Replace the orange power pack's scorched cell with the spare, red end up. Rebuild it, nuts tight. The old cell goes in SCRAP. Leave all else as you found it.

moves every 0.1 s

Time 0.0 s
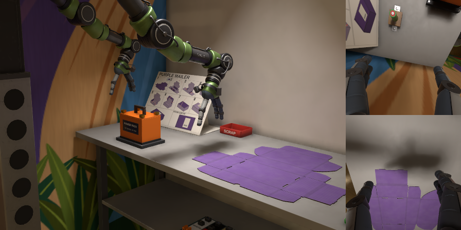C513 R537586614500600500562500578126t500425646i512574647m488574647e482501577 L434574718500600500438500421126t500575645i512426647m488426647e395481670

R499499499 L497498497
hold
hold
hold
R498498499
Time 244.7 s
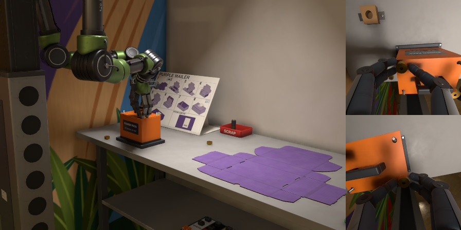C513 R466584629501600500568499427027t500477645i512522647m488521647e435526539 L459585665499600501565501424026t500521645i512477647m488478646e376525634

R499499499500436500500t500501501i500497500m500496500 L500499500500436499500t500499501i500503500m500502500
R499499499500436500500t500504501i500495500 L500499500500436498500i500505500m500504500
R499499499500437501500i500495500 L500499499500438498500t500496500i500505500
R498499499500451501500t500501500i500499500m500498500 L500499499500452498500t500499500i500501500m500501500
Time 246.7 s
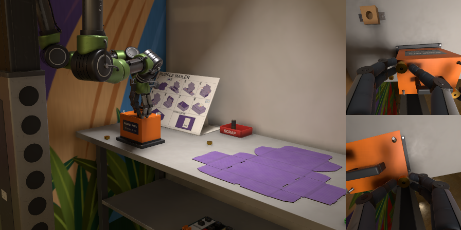C513 R466584629501600500561499421026t500477645i512520646m488521647e435526539 L460585665499600501559501419025t500520645i512478647m488479646e376525634

R499499499500436501500t500502500i500498500m500497500 L499499499500436499500t500499501i500503500m500502500
R499499499500436501500t500504500i500496500m500495500 L499499499500437498500t500496500i500505500m500504500
R499499499500437501500m500495500 L500499500500438498500t500495500
R498498499500451501500t500504500i500496500m500496500 L501499500500452498500t500499500i500501500m500501500
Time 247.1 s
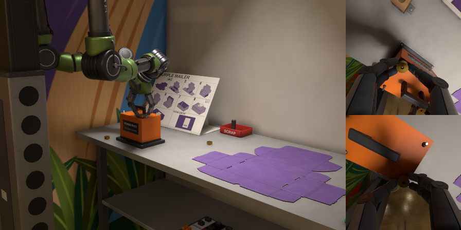C513 R466584628501600501599499486021t500480645i512518646m488518647e441526549 L459585665499600500598501483020t500518645i512481647m488481646e367526629

Rt500501500i500499500 Lt500497499i500503499m500502499
R499499500499501500500t500507498i500495498m500494498 L500499498500501499500t500490496i500508497m500507498
R500499500500529500500t500513495i500490496m500489496 L499499498500529500500t500489495i500509497m500508497
R500500500500549500500t500517493i500486495m500485494 L499499498500548500500t500492497m500507498
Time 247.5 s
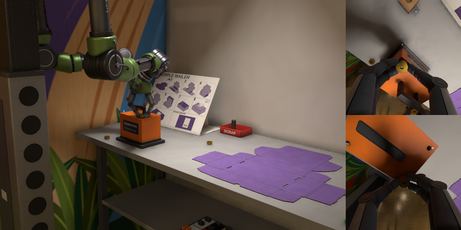C513 R466584629501600500599499485014t500484644i512515645m488515646e442526551 L460585665499600500598501482016t500516644i512482646m488484645e365526628

R500499500500559500500t500514494i500489496m500488495 L499499498500559500500t500491496i500510497m500506498
R500499500500563500500t500510496i500492498m500491497 L499498498500563499500
R500499500501564500500t500511496i500492498m500491497 L500498498499564499500t500489496i500510497m500507498
R500499500501564500500t500513495i500491497m500490496 L500498499499564500500
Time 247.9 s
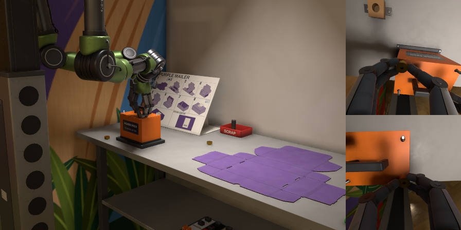C513 R466584629501600499569499427014t500484644i512515646m488514646e437526542 L459585665500600501566501425015t500515644i512482646m488484646e372525632

R500499500502563500500t500511495i500492497m500491496 L500498499499563500500t500491497i500509497m500506498
R500499500502549500500t500505499i500497499m500496499 L500498499499549500500t500497499i500504499m500503499
Rt500499500i500501500m500501500 Lt500501500i500499500m500499500
R499499499501499500500t500498500i500502500m500502500 L501498499500499500500t500502500i500498500m500498500
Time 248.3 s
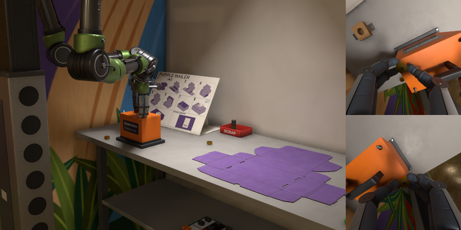C513 R466584629500600500526500404016t500483644i512516646m488516646e434525534 L459585665500600500522500403018t500516644i512480647m488482646e381524637

R498499499501472500500t500497500i500503500m500503500 L501499500500471500500t500503500i500497500m500497500
R498499499500452500500t500496500i500504500m500504500 L500500500500451500500t500504500i500497500m500497500
R498499499500442500500t500494500i500505500m500506500 L500500500500441499500
R499499500500437500500t500495500i500505500m500505500 L500499500500437499500
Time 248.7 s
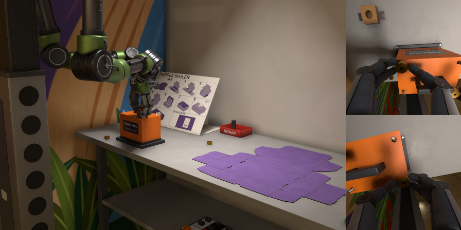C513 R466584629501600500561499421024t500478644i512520646m488520646e435526539 L460585665499600501559501419025t500520644i512478647m488479646e376525634

R499499500501436500500t500500501i500499501m500498500 L500499500500437499500t500500501i500503500m500501500
R499499499500436501500t500503501i500497501m500496500 L500499500500436499500t500498501i500505500m500504500
R499499499500437501500 L500499499500438498500i500505500
R499498499500451501500t500504500i500496500m500496500 L500498499500451498500t500497501i500504500m500504501
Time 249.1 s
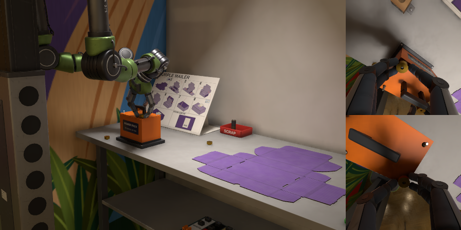C513 R466584628501600501599499486022t500479645i512519647m488518646e441526549 L459585665499600500598501483020t500519645i512482647m488482646e367526629

Rt500501500i500498500m500499500 Lt500497499i500503499m500502500
R499499499500501501500t500506498i500494498m500495499 L500499499500501499500t500491497i500507498m500506498
R499499500499529500500t500513495i500489496m500490497 L500499498501529500500t500491496i500507497
R499500500500549500500t500518492i500485494m500486494 L500499498501549500500t500493498i500507498m500505498
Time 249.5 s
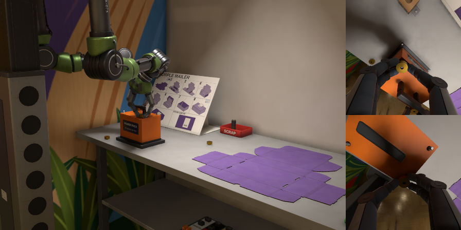C513 R466584629500600501600500492017t500482644i512516646m488516646e442526551 L460585665500600500599500488015t500516644i512483646m488484646e365526628

R499499500500559500500 L500499498500559500500i500508498
R499499500501563500500i500486495m500486495 L499498498499563500500t500493498m500505499
R500499500501564501500m500487496 L500499498499564500500
R500499500501564501500 L500499498499564499500t500494498
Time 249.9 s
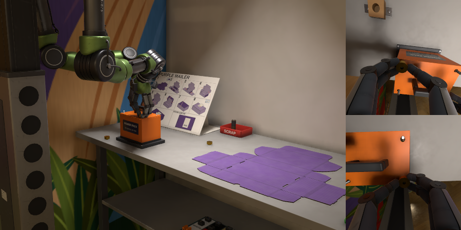C513 R466584629501600499568499427014t500484644i512515646m488515646e437526542 L459585665499600501566501425015t500515645i512483647m488484646e373525632

R500499500501563500500t500513495i500488496m500489496 L500499498499563499500t500495498i500506498m500503499
R500498500502549500500t500506498i500495498m500495498 L500498499499549500500t500498499i500503499m500502499
Rt500499500i500501500m500501500 Lt500501500i500499500m500500499
R499499499501499500500t500498500i500502500m500502500 L501499499500499500500t500502500i500498500m500499500
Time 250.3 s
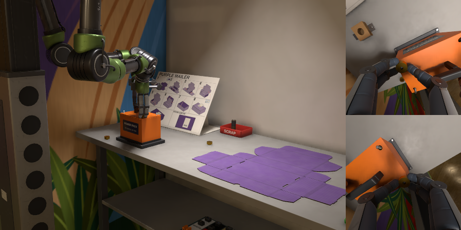C513 R467584629500600500526500403018t500482644i512517646m488516646e433525534 L459585665500600500523500403017t500516645i512482647m488482646e381524637

R498499499500471499500t500497500i500503500m500503500 L501499500500471500500t500503500i500497500m500497500
R498499499500451499500t500497500i500503500m500503500 L500499500500451500500t500505500i500496500m500497500
R498499499500441500500 L500499500500441500500t500506501i500495500m500495500
R499499500501438501500i500504500m500504500 L499500500500438499500t500505501i500497500
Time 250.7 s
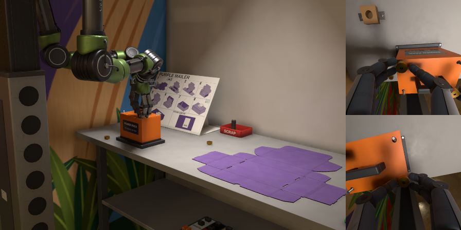C513 R466584629501600500568499427024t500479644i512520646m488519646e435526539 L460585665499600501565501424027t500522645i512477647m488478647e376525634

R499499500500436501500t500500501i500498500m500498500 L500499500500437499500t500499501i500504500m500502500
R499499499500436501500t500502501i500495500m500496500 L500499500500436498500t500496500i500506500m500505500
R499499499500437501500i500495500 L500499499500437498500t500495500i500506500
R498499499500451501500t500504500 L500499499500451498500m500505500
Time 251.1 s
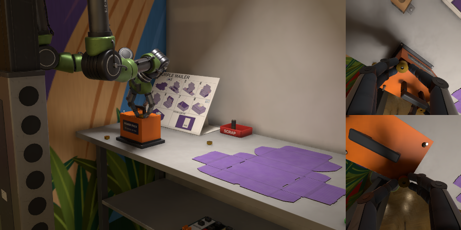C513 R466584629501600501598499478020t500480645i512517647m488517646e441526549 L459585665499600500597501475021t500519645i512482647m488481647e367526629

R498499499500470501500t500503499i500498499m500498499 L501499499500470498500t500497499i500503499m500502499
R499499499500486500500t500508497i500493498m500493498 Lt500492497i500507497m500505498
Rt500514494i500487495m500488495 L500499499t500489495i500510496m500507497
Rt500516493i500485494m500486494 L500499499501498500500i500510496m500508497
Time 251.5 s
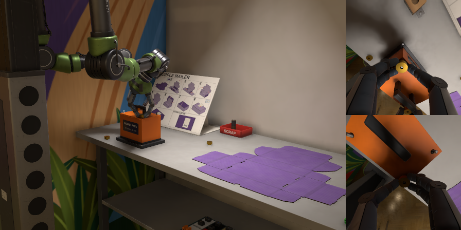C513 R466584628500600501600500505015t500484644i512515646m488515646e443526552 L460585665500600500600500501016t500516644i512483647m488483646e364526627

Rt500511496i500489496m500489496 Lt500489495i500512495m500509496
Rt500509497i500491497m500491497 Lt500487495i500513495m500510497
Lt500486494i500514494m500511496
L499498499
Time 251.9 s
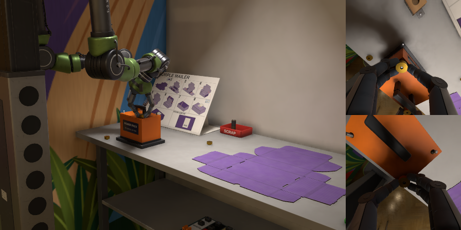C513 R466584628501600501600499505015t500483644i512515646m488515646e443526553 L460585665500600501600500502014t500515644i512483646m488484645e364526627

hold
R499499500500507500500 L499498499500507500500
R499499500500525500500 L499498498500525500500
R499499500500543500500 L499498498500543500500
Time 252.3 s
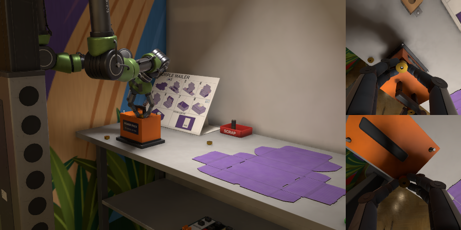C513 R466584629501600500600499492014t500483644i512515646m488515646e442526552 L460585665500600501599501489014t500515644i512483646m488485645e365526627

R499499500500555500500 L499498498500556500500
R499499500501561501500 L499498498499562500500
R499499500501563501500t500509497i500493498m500493498 L500498498499564500500
R500499500501564500500 L500498499499564500500
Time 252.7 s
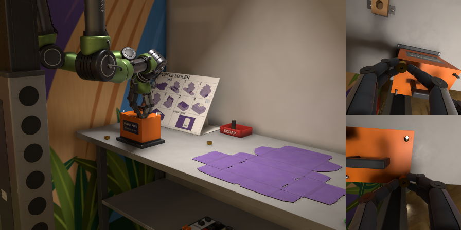C513 R466584629500600500574499433015t500483644i512515646m488515646e437526543 L459585665499600501572501431014t500515644i512483646m488484645e372526632

R500499500501564500500i500492497m500492497 L500498499499564499500
R500499500501557500500t500505498i500495498m500495498 L500498499499557499500t500492497i500508497m500506498
R500498500502539500500t500501500i500499500m500499500 L500498499499540500500t500499500i500501500m500501500
R499498500502514500500t500499500i500501500m500501500 L501498499500515500500t500501500i500499500m500499500
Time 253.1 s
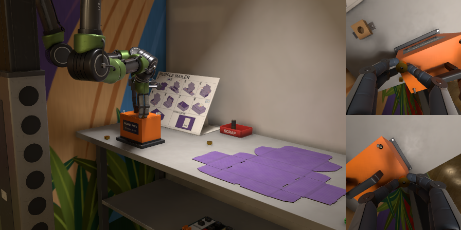C513 R466584629500600500527500404016t500482644i512516646m488516646e434525535 L459585665500600500524500403016t500516644i512482646m488483646e380524637

R499499500501484500500t500498500i500503500m500503500 L501498500500484500500t500503500i500498500m500498500
R498500499500460500500t500496500i500504500m500503500 L501499500500460500500t500504500i500497500m500498500
R498499499500446500500t500495500i500506500m500506500 L500499500500445500500t500504500i500496500m500498499
R498499499500439500500t500495500m500506500 L500499500500439500500i500497500
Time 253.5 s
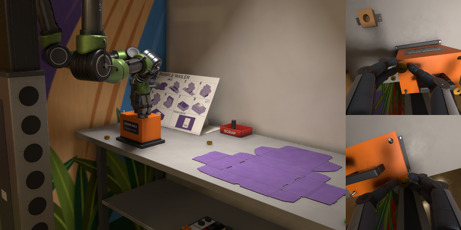C513 R466584629501600500561499421025t500478645i512521646m488520646e435526538 L460585665500600500559501419023t500520644i512479646m488480646e377525635

R498499499500437500500t500497501 L500499500500437499500
R499499500500436500500t500503501i500495500m500496500 L500499500500436499500t500498501i500505500m500502501
R499499500500436501500t500503501i500495500m500496500 L500499500500436499500i500505500
R499498500500443501500t500504500i500495500m500496500 L500499500500443498500
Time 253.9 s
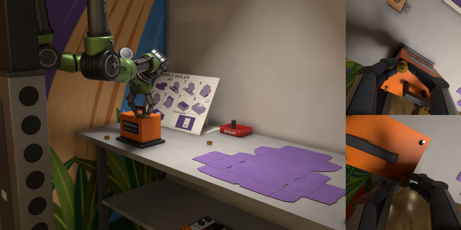C513 R466584629501600501598499478023t500479646i512518647m488519646e440526548 L459585666499600500597501475020t500519645i512481647m488481646e368526629

R499498499500460501500t500501500i500499500m500499500 L500499499501461498500t500501500i500501500m500499500
R499499499500485501500t500507498i500495499m500496499 L500499499501486498500t500496499i500504499m500503499
R499499499500516501500t500513495i500490496m500490497 L500499498501516499500t500489495i500510496m500509497
R500499500500540500500t500518492i500485494m500486495 L499499498500539500500t500486494i500512495m500511496
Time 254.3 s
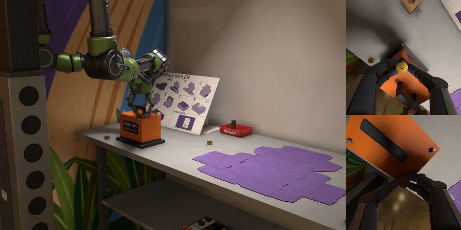C513 R466584629500600501600500491015t500484644i512516646m488516646e442526552 L460585665500600501599500488016t500516644i512483646m488483646e365526627

R500499500500555500500t500511495i500489496m500490496 L500499498500554500500t500491497i500509497m500506498
R500499500500561500500t500510496i500491497m500491497 L500498498500561500500t500491497i500509497m500506498
R500499500500563501500t500512496i500490497m500491497 L500498498499564500500t500490496i500510496
R500499500501564501500t500514494i500489496m500489496 L499498499499564500500
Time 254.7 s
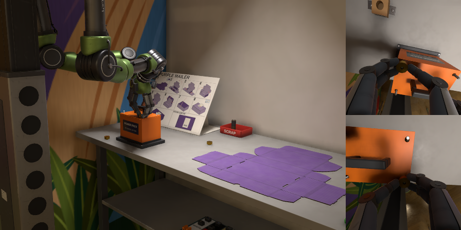C513 R466584629501600499580499440014t500484644i512515646m488515645e438526543 L459585665499600501578501437016t500516644i512483646m488484645e371526632

R500499499501565500500t500516494i500488496m500488496 L500498499499564500500
R499498499502558500500t500510497i500492498m500493498 L500498499499557500500t500494498i500506498m500504499
R499498499502540500500t500502500i500499500m500499500 L500498499499540500500t500499500i500501500m500501500
R499499499502515500500t500499500i500501500m500502500 L500498499499516500500t500501500i500499500m500499500
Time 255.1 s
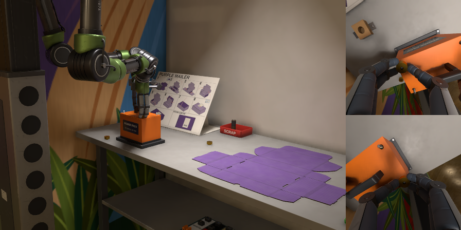C513 R467584629500600500530500405015t500483644i512515646m488516646e434525535 L459585665500600501527501404017t500516644i512482646m488483646e380524637

R498499499501485500500t500498500i500503500m500503500 L500498499500485500500t500503500i500498500m500498500
R498499499500461499500t500497499i500504499m500504499 L500499500500461500500t500504500i500496500m500497500
R498499499500446499500t500497500m500504500 L500500500500445500500m500498499
R499499499500439500500t500497500i500503500 L500499500500439499500
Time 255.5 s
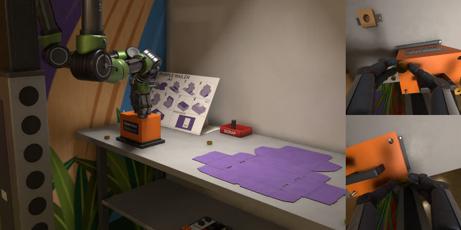C513 R466584629501600500561499421023t500480644i512519646m488520646e435525538 L460585665499600501559501419024t500520644i512478646m488479646e377525635

R498499500500437501500 L500499500500437499500
R499499500500436501500t500502501i500497501m500497501 L500499500500436499500t500498501i500504500m500502501
R499499500500436501500 L500499500500436499500
R499498499500443501500t500503501m500496501 L500499499500443498500t500497501i500504500
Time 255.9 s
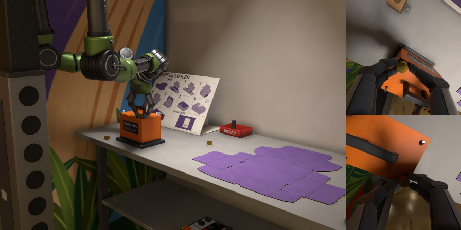C513 R466584629501600500598499478020t500481645i512518647m488519647e440526548 L459585666499600500597502475021t500519645i512481646m488481646e368526629

R499498499500460501500t500501500m500499500 L500499499500461498500i500504500m500504500
R499498499500485500500t500507498i500494498m500494498 L500499499501485498500t500496499i500503499m500503499
R499499500500516500500t500514494i500489496m500489496 L500499498500516499500t500490496i500507498m500507498
R500499500500540500500t500516493i500486495m500487495 L500499498500540500500t500489495i500508497m500508497
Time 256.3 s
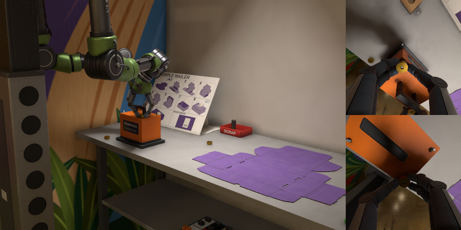C513 R466584629501600500600499492016t500484644i512516646m488517646e442526552 L460585665500600500599500488015t500516644i512483646m488484646e365526627

R500499500500555500500t500513495i500488496 L500499498500555500500t500492497m500506498
R500499500500561501500 L499499498500561500500t500492497i500508497m500506498
R500499500501563500500i500491496m500489496 L499498498500563499500t500491497m500507498
R500499500501564500500t500512496i500491497m500490497 L499498498499564500500i500509498
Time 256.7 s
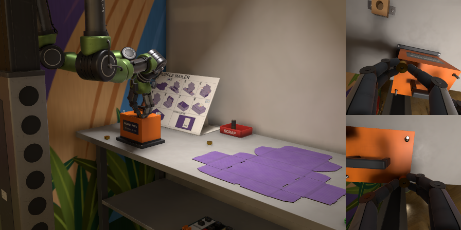C513 R466584629501600499575499433014t500484644i512515646m488516646e438526543 L459585665500600501572501431014t500515644i512484646m488484646e371526632

R500499500501564500500t500511496i500492497m500491497 L499498499499564500500t500490496i500509497
R500499500502557500500t500507497i500495498m500495498 L500498499499557500500t500494498i500505499m500504499
R499499500502540500500t500501500i500499500m500499500 L500498499499540500500t500499500i500501500m500501500
R499499499502515500500t500499500i500501500m500501500 L500498499499515500500t500501500i500499500m500499500
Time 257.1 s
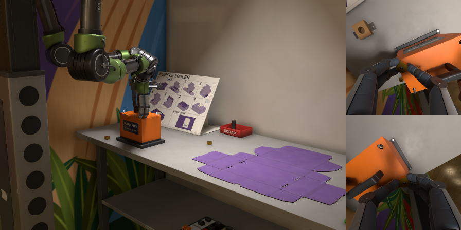C513 R467584629500600500527500404016t500483645i512516646m488517647e434525535 L459585665500600501524501403016t500516645i512483647m488483646e380524637

R499499499501485500500t500498500i500502500m500502500 L501499499500485500500t500503500i500498500m500498500
R498499499500461499500t500497500i500503500m500503500 L501499500500460500500t500504499i500497499m500497499
R498499499500445499500t500495500i500506500m500505500 L500500500500445500500t500504500i500496499m500497499
R498499499500439500500t500494500i500506500m500505500 L500499500500439499500t500503500m500497499
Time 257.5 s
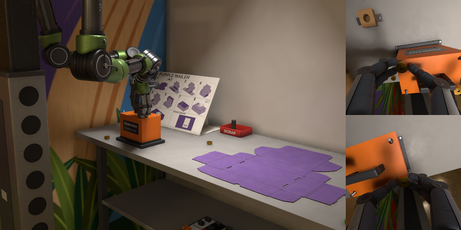C513 R466584629501600500561499421025t500478645i512520646m488521646e435525538 L460585665499600501559501419023t500520644i512479646m488480646e377525635

R498499500500436501500t500496500 L500499500500437499500t500503500i500498500m500498500
R499499500500436501500t500503500i500496500m500495500 L500499500500436499500t500498501i500503501m500502501
R499498500500436501500t500503500i500496500m500495500 L500499500500436498500i500503501
R499498499500443501500t500504500i500496500m500495500 L500499499500443498500i500504501m500503501
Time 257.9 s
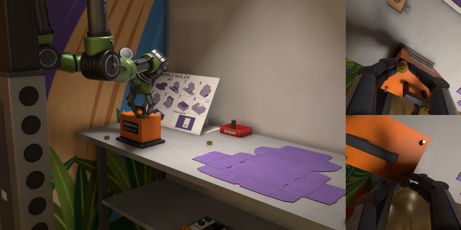C513 R466584629501600501598499478023t500479645i512519646m488518647e440526548 L459585666499600500597501475022t500519645i512481647m488480646e368526629

R499498499500460501500t500504501i500496500m500497500 L500498499501461498500t500498500i500504500m500504500
Ri500497500 L500498499501478498500t500496499i500503499m500503499
Rt500499500i500499500 L500499499t500489496i500508497m500508497
Rt500504497i500496498m500495498 Lt500485493i500512495m500512495
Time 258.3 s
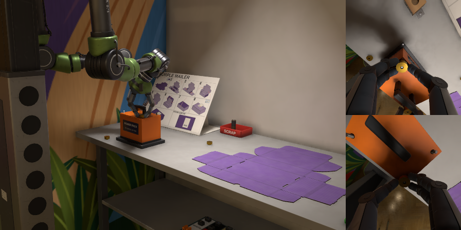C513 R466584628500600501600500504019t500481645i512518647m488517647e443526553 L460585666500600501600500501016t500516644i512483646m488483646e364526627

Rt500502500i500498500m500499500 L500499499500499500500t500486494m500511496
Ri500498500 Lt500486494i500513495m500512496
Rt500501500i500497499m500497499 Li500514495m500512496
Rt500508496i500492497m500491497 Lt500486494
Rt500512495i500489496m500489496
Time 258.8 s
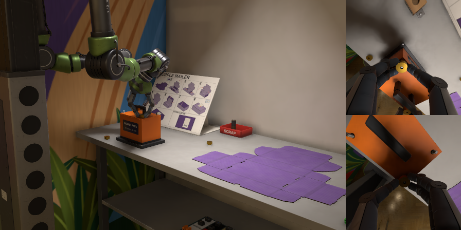C513 R466584628500600500600500505016t500483645i512517646m488516646e443526553 L460585666500600501600500502015t500515644i512483646m488484646e364526627

Rt500509496i500491497
Rt500510496i500490497 L500498499
Ri500491497
Rt500509497
hold
Lt500485494i500515495m500513496
Ri500492497m500491497
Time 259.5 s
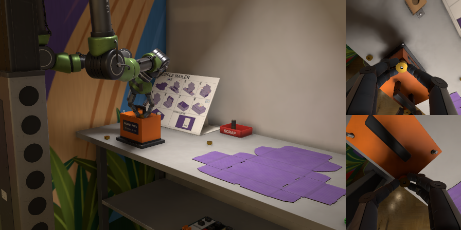C513 R466584628500600500600500505014t500484644i512516646m488515646e443526553 L460585665500600501600500502015t500515644i512483646m488484646e364526627

Rt500508497
R499499500500501500500 L499498499500502500500t500487495i500514495m500512496
R499499500500515500500 L499498499500516500500t500488495i500513495m500511496
R499499500500534500500 L499498498500535500500i500512495m500510496
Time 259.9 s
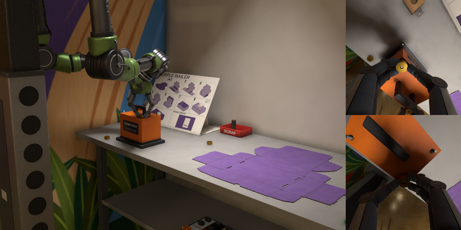C513 R466584629500600500600500497014t500484644i512515646m488515646e443526552 L460585665500600500600500494015t500515644i512483646m488484646e365526627

R499499500500550500500 L499498498500550500500t500489496i500512496m500509497
R500499500500559500500 L500498498500559500500i500511496m500508497
R500499500501562500500 L500498498500563499500t500490496
R500499500501564500500 L500498499499564499500i500510496
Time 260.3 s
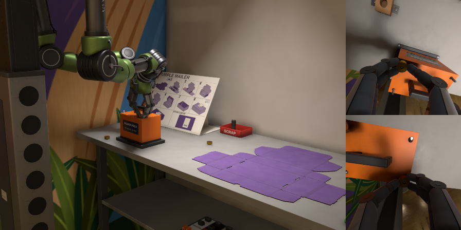C513 R466584629501600499580499440014t500484644i512515646m488515646e438526544 L459585665499600501578501437015t500516644i512483646m488484646e370526631

R500499500501564500500 L500498499499564500500m500508497
R500499500501563500500t500507497i500494498m500493498 L500498499499563500500t500492497i500508497m500507498
R500499500502549500500t500503499i500497499m500497499 L500498499499549500500t500497499i500504499m500503499
Rt500499500i500501500m500501500 Lt500501500i500499500m500499500
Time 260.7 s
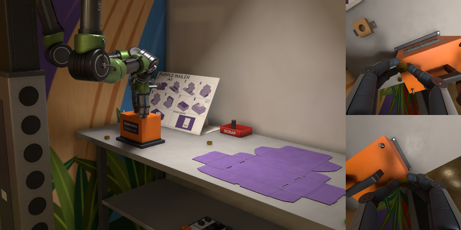C513 R466584629500600499534499406015t500483644i512515646m488515646e434525535 L459585665500600501531501405016t500516644i512483646m488483646e380524637

R499499500501499500500t500498500i500502500m500502500 L501498499500499500500t500502500i500498500m500499500
R498500499500471500500t500497500i500503500m500503500 L501499500500471500500t500503500i500497500m500498500
R498500499500451500500t500496500i500504500m500504500 L500499500500451500500t500504500i500496500m500498499
R498499499500441500500t500495500i500505500m500506500 L500499500500441500500t500505500i500496500m500497499
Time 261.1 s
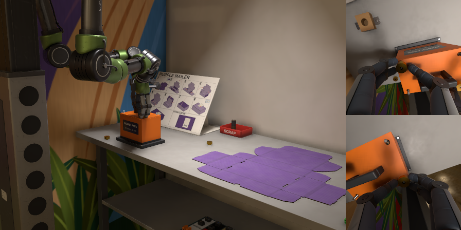C513 R466584629501600500554499416023t500479644i512519646m488519647e434525537 L460584665500600500552500415023t500520645i512479647m488479646e378524636

R499498500501437500500t500496501 L499500500500438500500t500505501i500497500m500497500
R499498500501436500500t500501501i500498500m500497500 L499499500500437499500t500499501i500503500m500501500
R499499499500436501500t500503501i500496500 L500499500500436499500t500497501i500505500m500504501
R499499499500437501500t500504500 L500499500500437498500t500496500m500504500
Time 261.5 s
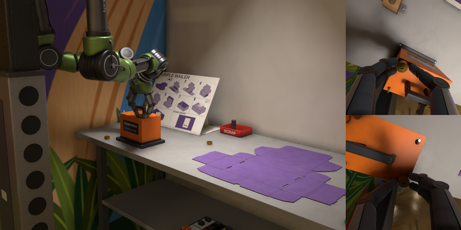C513 R466584629501600501595499470023t500479646i512519646m488518647e439526546 L460584665499600500594501467023t500520646i512481647m488479647e369526630

R498499499499451501500t500501500i500501500m500499500 L501499499501451498500t500497500i500504500m500505500
Rt500506498i500496499m500495499 Lt500497499i500502499m500502499
R499499500500501501500t500513495i500491497m500490496 L500499498500502499500t500491497i500507498m500506498
R499499500500529500500t500518492i500486495m500485494 L499499498500529500500t500486494i500512496m500511496
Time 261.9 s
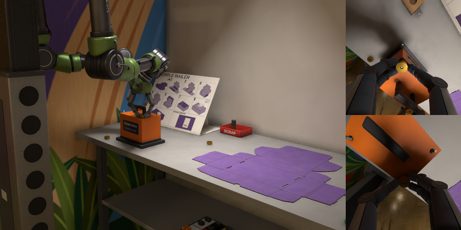C513 R466584629500600500600500497016t500483644i512517646m488517646e442526552 L460584666500600501600500494017t500516645i512482647m488482646e365526627

R500499500500549500500t500513494i500489496m500487495 L499499498500549500500t500485493i500514495m500512496
R500499500500559500500t500510497i500492498m500490497 L500499498500559500500t500490495i500511496m500507497
R500499500501563500500t500511496m500489496 L500498498499563500500t500492497i500509497m500505498
R500499500501564500500t500513495i500490497m500488496 L500498498499564500500
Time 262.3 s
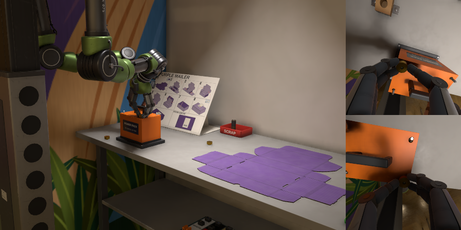C513 R466584629501600499580499440016t500483644i512516646m488516646e438526545 L459585665499600501578501437015t500516644i512483646m488484646e371526631

R500499500501564500500t500515494i500489496m500487495 L499498498499564499500t500491497m500506498
R500499500501563500500t500514494i500490496m500488495 L499498499499563499500
R499499500502549500500t500506498i500496499m500495499 L500498499499549500500t500496499i500504499m500503499
Rt500499500i500501500m500501500 L500498499t500501500i500499500m500499500
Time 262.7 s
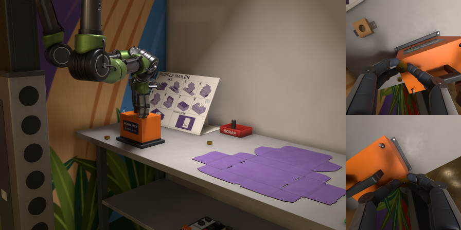C513 R467584629500600499530499405016t500483644i512516646m488517646e434525536 L459585665500600501527501404016t500516644i512483646m488483646e380524637

R499498499502499500500t500498500i500502500m500502500 L500498499500499500500t500502500i500498500m500498500
R498499499501471500500t500497500i500503500m500503500 L500499500500471500500t500503500i500497500m500497500
R498499499500451500500t500496500i500503500m500503500 L500499500500451500500t500504500i500496500m500497500
R498499499500441500500i500503500m500503500 L500499500500441500500i500496500
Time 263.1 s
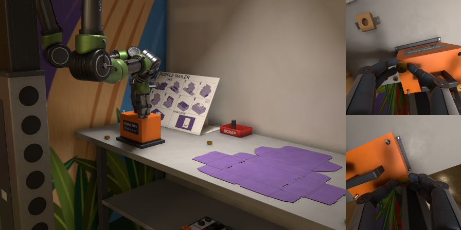C513 R466584629501600500555500416024t500479644i512520646m488520646e434525537 L460584665500600501552501415023t500520644i512479647m488479646e378524636

R499499500500438500500i500503500m500503500 L500499500500438499500
R499499500500437500500t500500501i500499500m500498500 L500499500500437499500t500500501i500503500m500501500
R499499499500436501500t500502501i500496500m500495500 L500499500500437498500t500498501i500505500m500504500
R499499499500437501500t500503501 L500499499500438498500t500497501
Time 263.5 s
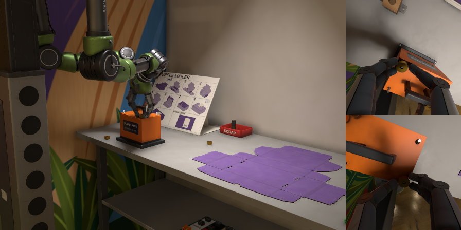C513 R466584629501600500595499470023t500479645i512519646m488518646e439526546 L460584666499600501594501467022t500520645i512481647m488481646e369526630

R499499499500451501500t500504500i500496500 L500499499500451498500i500504500m500504501
Rt500503499i500499500m500498499 Lt500498499i500502499m500501500
R499499500500501501500t500508497i500494498m500493498 L500499499500501499500t500493497i500506498m500505498
R499499500500529500500t500512495i500491497m500490496 L500499498500529500500t500486494i500511496m500510496
